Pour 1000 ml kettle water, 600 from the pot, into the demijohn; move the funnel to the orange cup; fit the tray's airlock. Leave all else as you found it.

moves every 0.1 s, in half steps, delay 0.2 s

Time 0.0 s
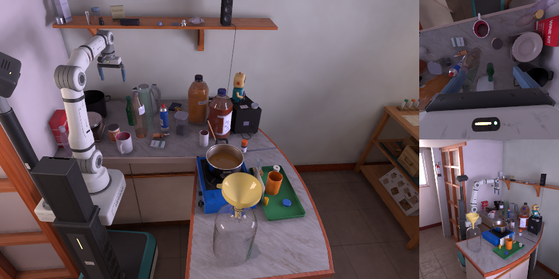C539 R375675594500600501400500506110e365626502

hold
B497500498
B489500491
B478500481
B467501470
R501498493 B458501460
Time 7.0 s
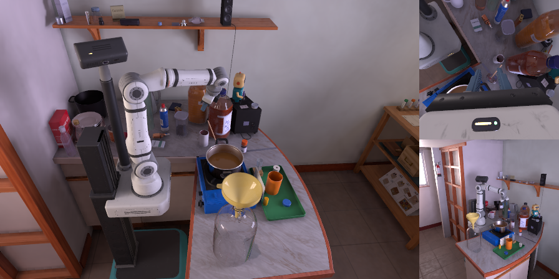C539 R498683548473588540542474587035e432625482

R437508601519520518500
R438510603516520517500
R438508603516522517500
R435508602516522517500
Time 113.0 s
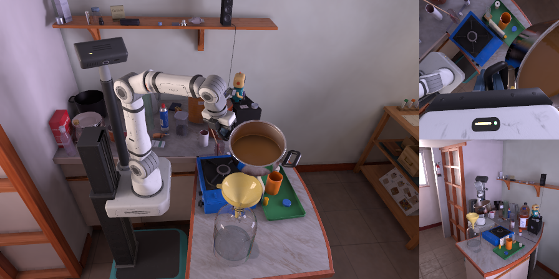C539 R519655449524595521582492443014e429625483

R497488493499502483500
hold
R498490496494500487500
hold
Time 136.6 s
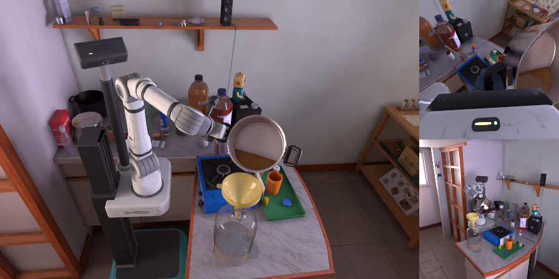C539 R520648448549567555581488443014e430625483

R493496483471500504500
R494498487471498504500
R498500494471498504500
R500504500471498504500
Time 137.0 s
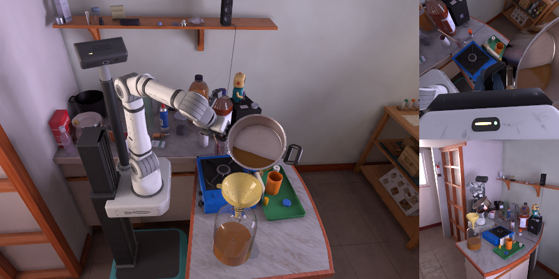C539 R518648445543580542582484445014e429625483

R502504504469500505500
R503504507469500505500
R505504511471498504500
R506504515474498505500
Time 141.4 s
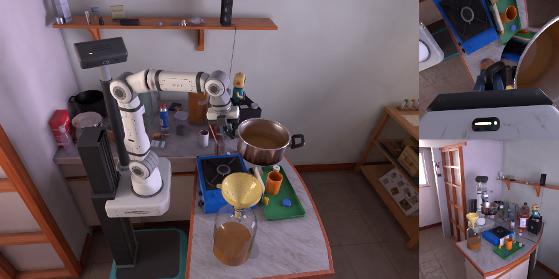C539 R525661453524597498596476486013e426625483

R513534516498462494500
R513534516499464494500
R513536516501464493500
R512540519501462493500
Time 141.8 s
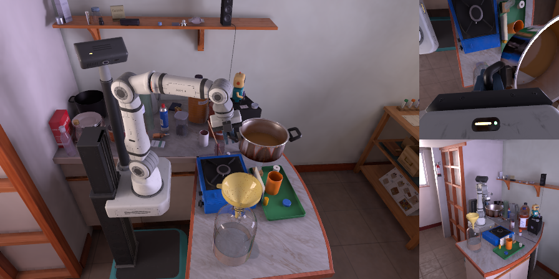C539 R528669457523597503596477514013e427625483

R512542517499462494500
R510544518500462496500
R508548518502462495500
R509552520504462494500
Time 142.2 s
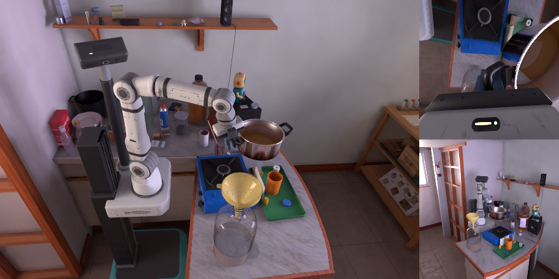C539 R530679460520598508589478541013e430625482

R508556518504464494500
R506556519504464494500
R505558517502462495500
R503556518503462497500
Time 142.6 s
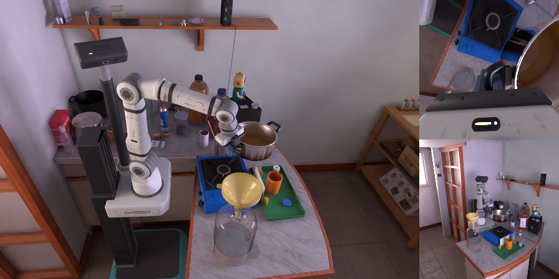C539 R532692464517598513574478564013e433625481

R503556516505462496500
R503554516507462495500
R500554515506462498500
R499552513506462498500
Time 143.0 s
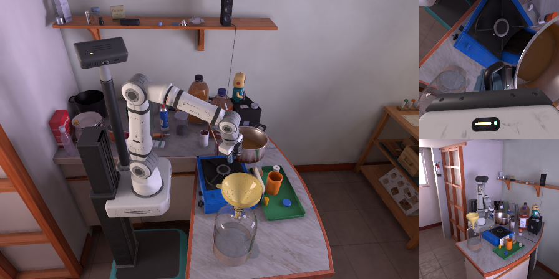C539 R533704467512598517553479582013e438625480

R498552512506462498500
R498552510507462497500
R496552511506462499500
R496552511506462499500
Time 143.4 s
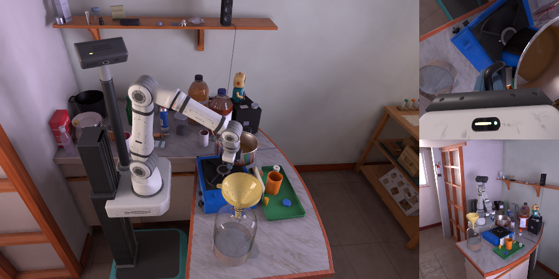C539 R533716469507598518528481594013e445626478

R496552511506462499500
R494554511509464500500
R497556508509472500500
R498558505509484500500
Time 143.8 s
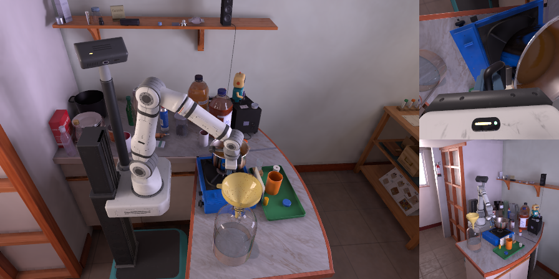C539 R532729471501598518501482598013e452627477

R497554503507494501500
R496544502
R496524502509498500500
R498506501
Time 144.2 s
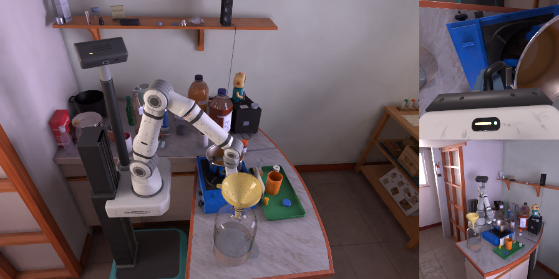C539 R532741472499598518494482598014e459629476

hold
R498496501
hold
hold
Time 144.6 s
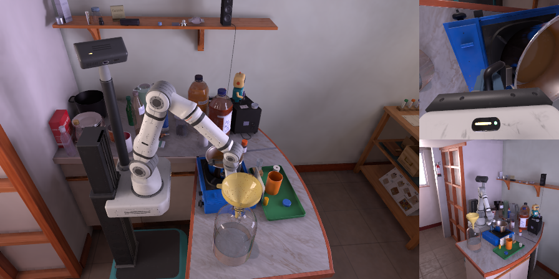C539 R532742472499598521494479598013e460629475

R499504503507500501500
R499512507511498504500
R500514504506498504500
R502510499496498500500
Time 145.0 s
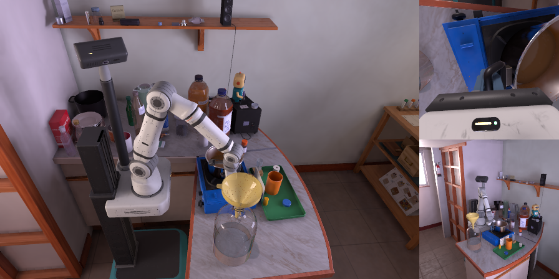C539 R532743472497597523494477597013e462630474

R499506494481500497500
R500504489472500497500
R499504487468500496500
R499504487465498495500
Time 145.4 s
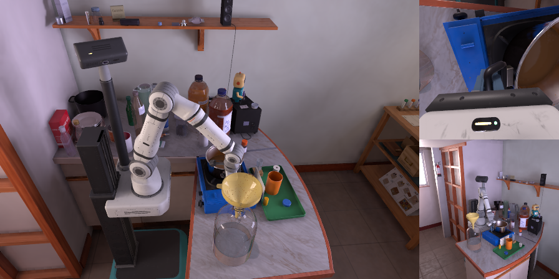C539 R532745471497599514494486599013e462630476

R501504487463498496500
R501502487466498497500
R501500493477498497500
hold
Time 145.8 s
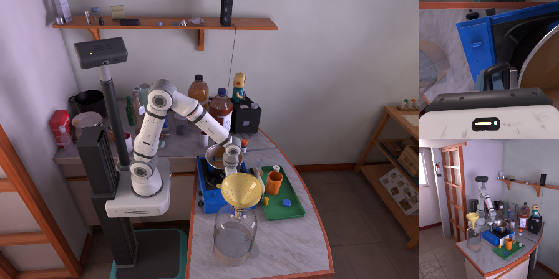C539 R532745468499600491494509599014e460629479

hold
hold
R498506501502498506510
R498506501502498506506
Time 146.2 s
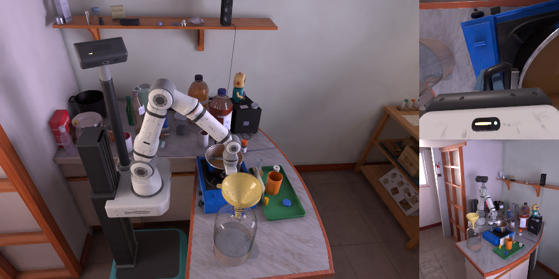C539 R532745468499599486493513599014e460629480

hold
hold
hold
hold
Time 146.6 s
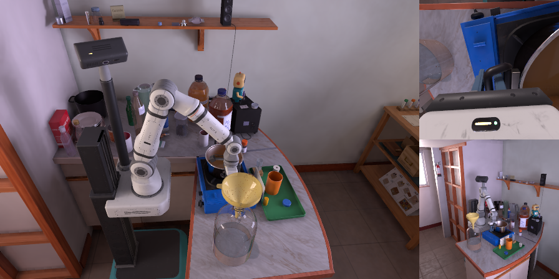C539 R532746468497599488493512599019e462630479

hold
hold
hold
hold
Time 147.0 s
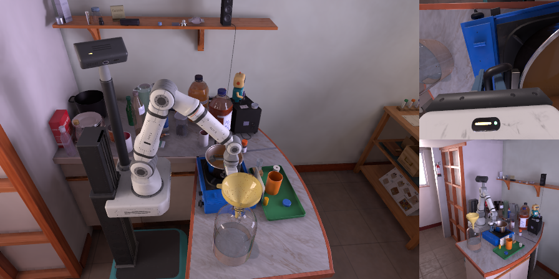C539 R532746468497599488492512599019e462630479

R501500497
hold
hold
hold
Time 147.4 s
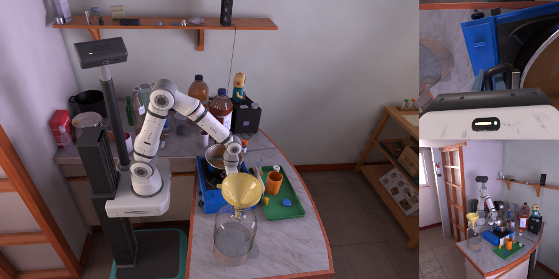C539 R532746468497599488492512599020e462630479

R501478502
R502454506
R503432507
R501424508500502500516
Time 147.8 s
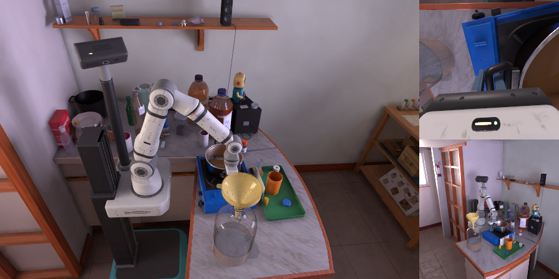C539 R533742468497599488492512599020e459629480

R505410502501504497500
R507400495500506491500
R510392478500512480500
R512390462501518473500
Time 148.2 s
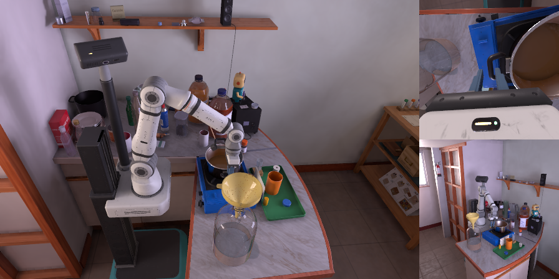C539 R534724469500599488495512599035e450627480

R514390452502520469500
R515390450502520469500
R516390452499520468500
R515390450497520468500
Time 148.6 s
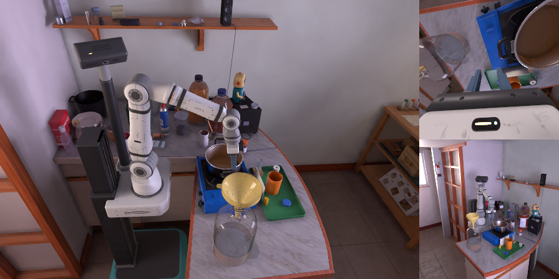C539 R536701460519598488510510599036e436625481

R513390451498520470500
R514392446499520472500
R516404432500522474500
R517420414499526478500
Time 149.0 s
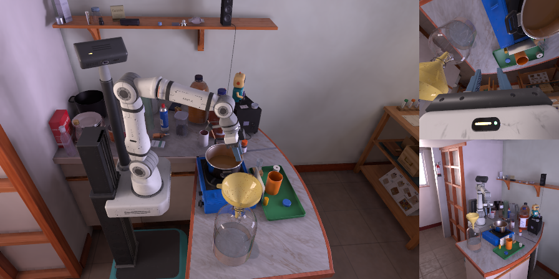C539 R539679450537591483526507596036e428625482

R517450399502528484500
R516478391502528490500
R514496400503524497500
R512500421501520497500
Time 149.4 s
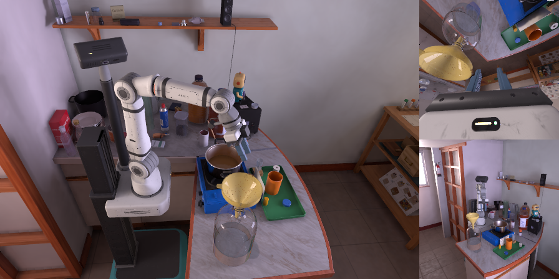C539 R542667430544587477544501590036e432625481

R505500456501512497500
R500500485
hold
hold
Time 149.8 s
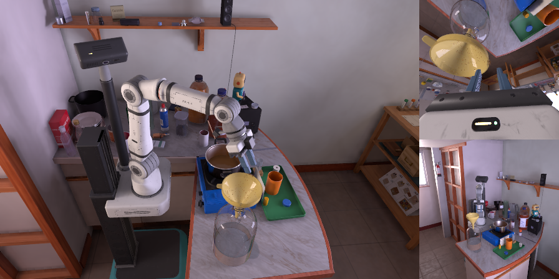C539 R544667420543587474552500585036e437625478

hold
hold
hold
R507520497
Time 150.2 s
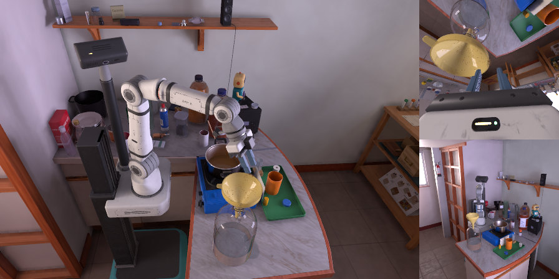C539 R544667420543587474552500585036e437625478

R515540494
R515550494
R509544496
R504538498
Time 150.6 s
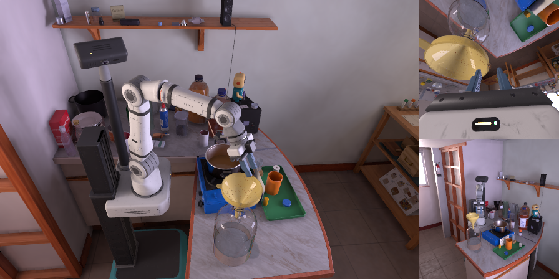C539 R546673419543587474552500585036e439625477

R500532500
R500520500
hold
hold
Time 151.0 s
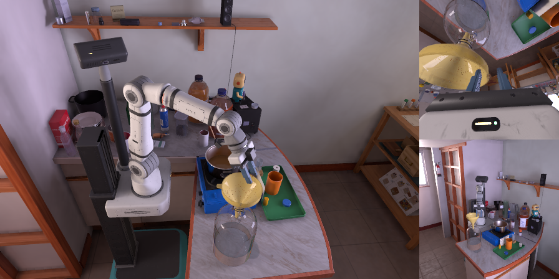C539 R547680419543587474552500585036e440625477

R500500500500500500464
hold
R500500500
hold
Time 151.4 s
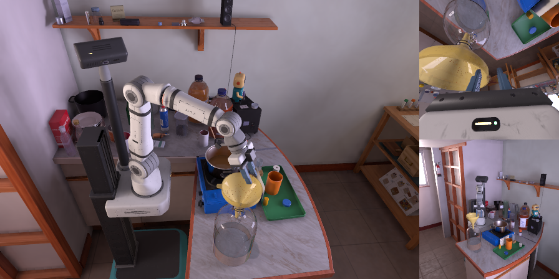C539 R547680419543587474552500585031e440625477

hold
hold
hold
hold
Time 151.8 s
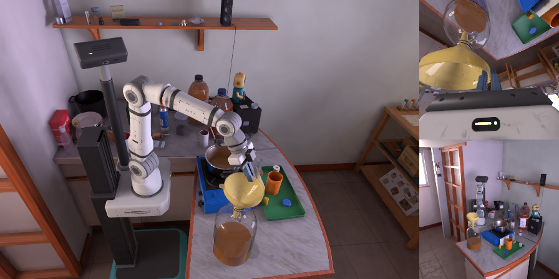C539 R546680419543587474552500585006e440625477

hold
hold
hold
R496478500500500496500
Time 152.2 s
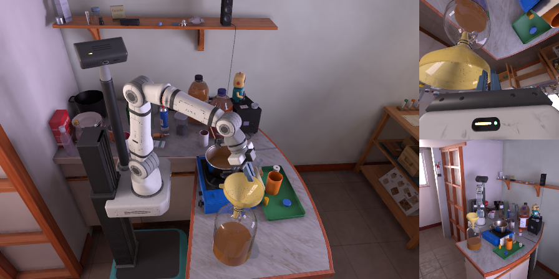C539 R546680419543587474552500585006e440625477

R493456499500500489500
R491440500499500487500
R492436501499500487500
R497424499
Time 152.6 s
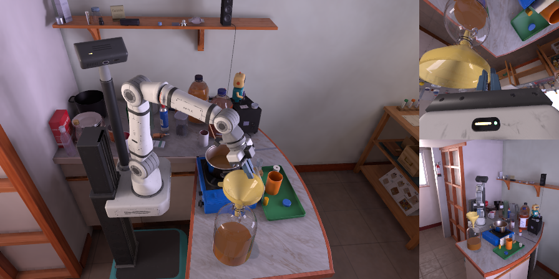C539 R545673418547584473552498585006e437625479

R497414503
R490420517500494500500
R480436539500484500500
R464462568500474500500
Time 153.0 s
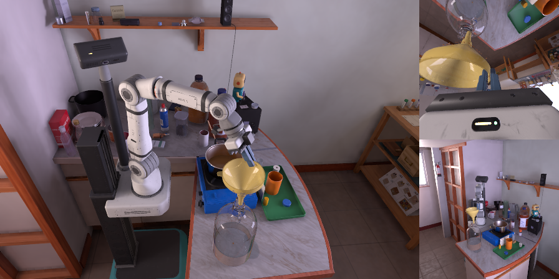C539 R544657420550582474551496586006e435625479

R452484591500468500500
R450502600500464500500
R455510598500462500500
R473526593501462502500
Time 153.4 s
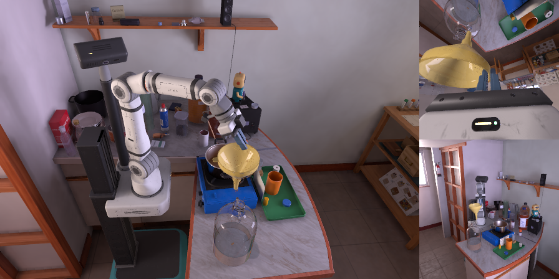C539 R535652436555582484532497595006e423625486

R492542586503462501500
R518562573503464501500
R539576559501466502500
R555586546501470502500
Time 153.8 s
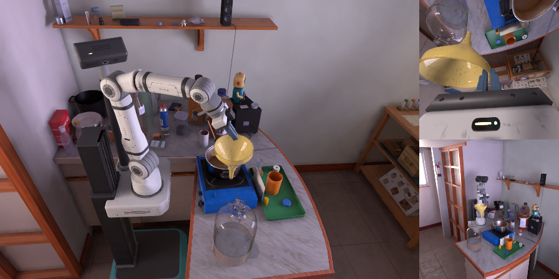C539 R533660454557582500506496600006e415627488

R560588537500474500500
R560586533502476499500
R561586530502476499500
R563586529500478500500
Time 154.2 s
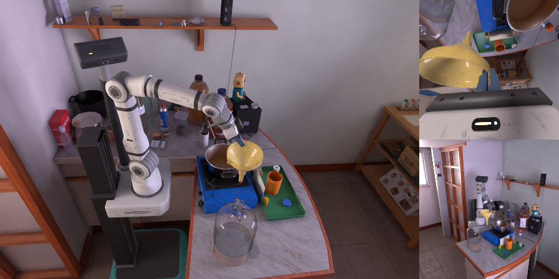C539 R544677462555583511487496599006e424625484

R559584531499478498500
R549570527499482498500
R537552519500486500500
R522528510500492500500
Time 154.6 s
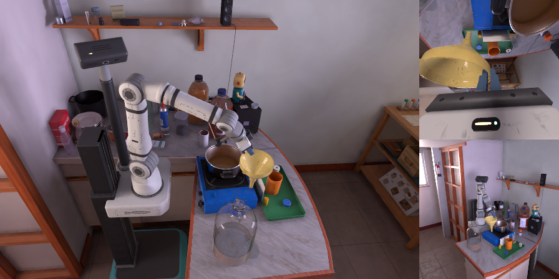C539 R556694468553582519472496596006e437625480

hold
hold
hold
hold
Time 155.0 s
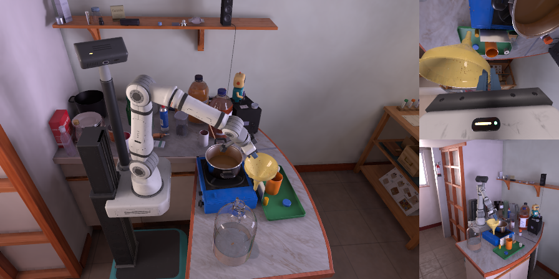C539 R559697470553582521468496595006e441626479

hold
R500500500
hold
hold
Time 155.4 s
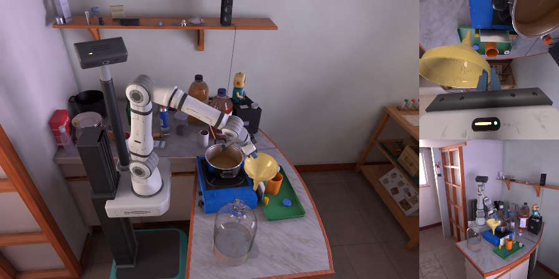C539 R559698470553582521468496595006e441626479

R519498518
R539494540497500499500
R559492561496500500500
R571488574495500498500
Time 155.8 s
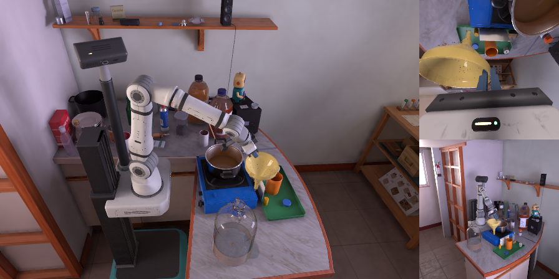C539 R563697473553583521468497595006e444626479

R575488578495500498500
R578488580
R579488581497498497500
R575492578495498498500
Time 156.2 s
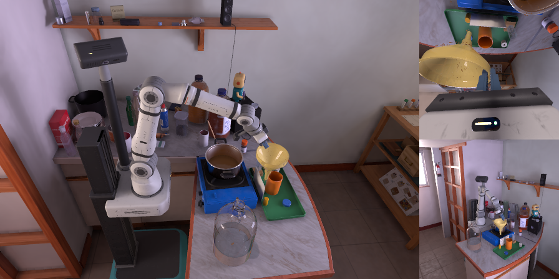C539 R577695489553583517469500595006e456628481

R564520568
R549550553497500499500
R529574531
R513580514
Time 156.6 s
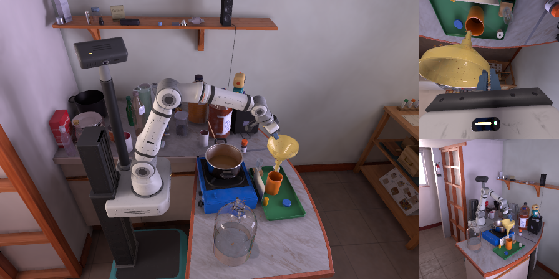C539 R591699503553583515468503595006e469633485

R501580502
R499578498
R497578499
R497578499
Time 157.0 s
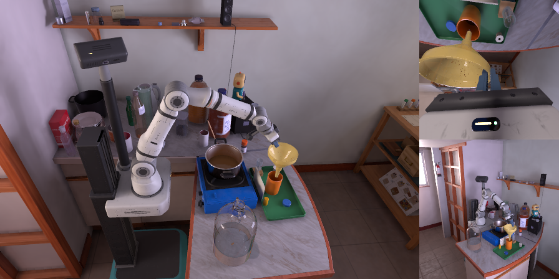C539 R593715505553583515468503595006e475635486

R497570499
R499558498
R500542500
R500528500
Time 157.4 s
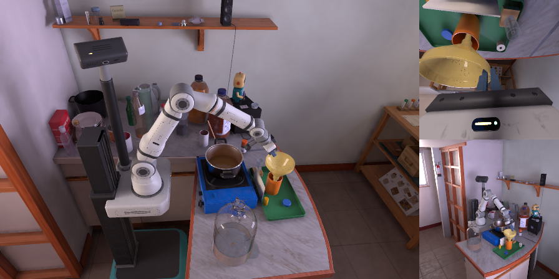C539 R593730504553583515468503595006e480638486

R498522501
R498520501
R498514501
R500506500
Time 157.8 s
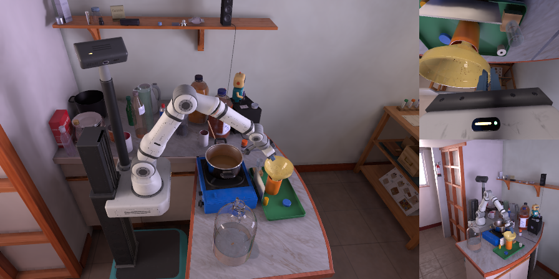C539 R592735505553583515468503595006e482639487

hold
hold
hold
hold
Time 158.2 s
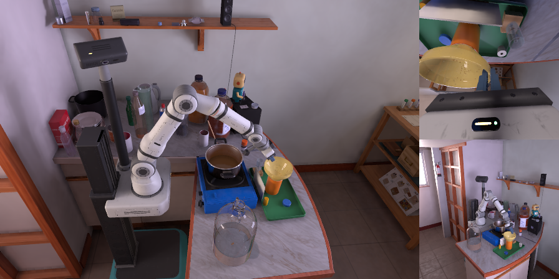C539 R592735504554583515468504595006e482639487

hold
hold
hold
hold
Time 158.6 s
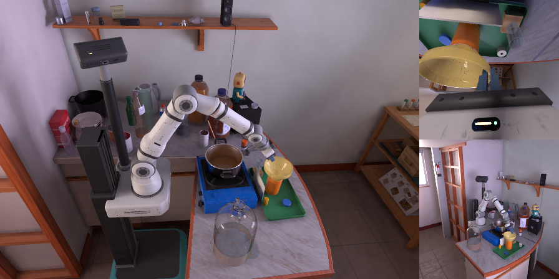C539 R592735504554583515468504595006e482639487

hold
hold
hold
hold
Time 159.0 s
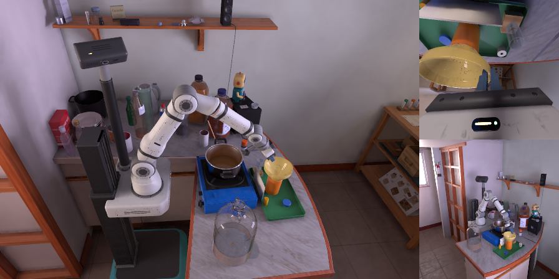C539 R592735504554583515468504595006e482639487

hold
hold
hold
hold
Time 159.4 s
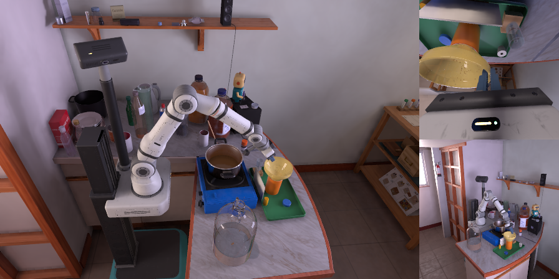C539 R592735504554583515468504595006e482639487

R500502500
R500500500501500502530
hold
hold
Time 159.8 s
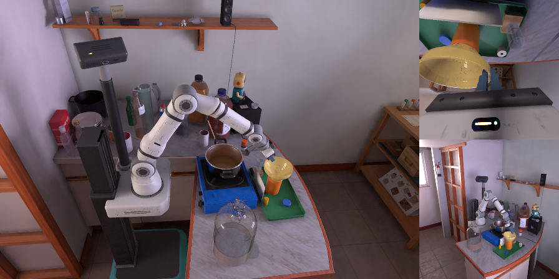C539 R592735504554583515468504595006e482639487

hold
hold
hold
hold
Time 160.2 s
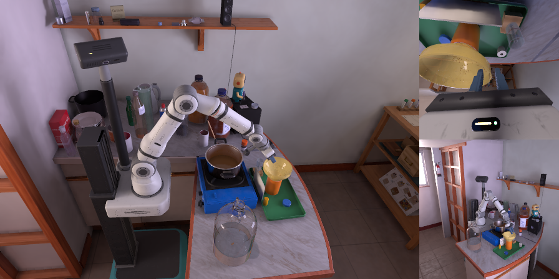C539 R592736504553583515468504595035e482639487

hold
hold
hold
hold
